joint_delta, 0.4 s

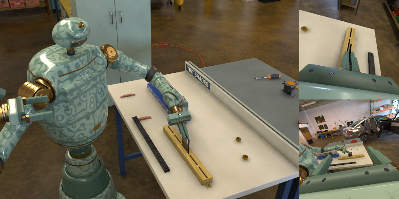R joints -2 48 74 132 -76 99 -47, 255 -350 478, 59 81 -7, 81 -58 3, 110. L joints 44 47 -53 103 -142 48 -4, 561 168 113, 62 -49 -61, -62 -78 0, 4. Torso joints 389. Base. Camera 1016 -932 1025, -44 74 -51, 86 50 -2

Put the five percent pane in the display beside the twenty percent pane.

L553535517540541563486496 B500500500
